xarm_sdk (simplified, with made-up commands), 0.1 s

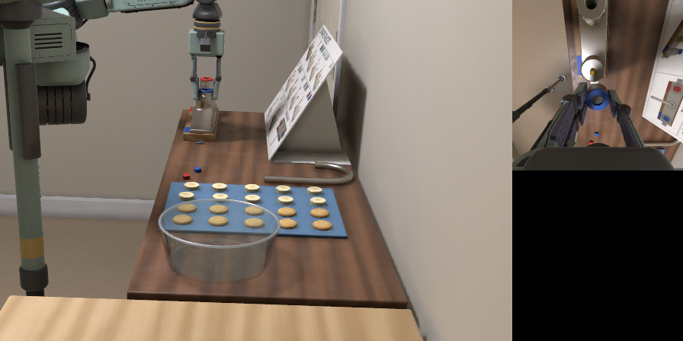R 638 73 130, 0 0 -100, 80 -60 0, 34. Base. Camera -377 -1419 558, 59 74 -33, 79 -61 5
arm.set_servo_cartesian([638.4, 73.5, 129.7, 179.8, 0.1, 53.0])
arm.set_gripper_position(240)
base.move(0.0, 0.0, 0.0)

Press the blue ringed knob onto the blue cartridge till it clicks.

arm.set_servo_cartesian([650.0, 102.3, 136.7, 179.9, -0.3, 53.1])
arm.set_gripper_position(171)
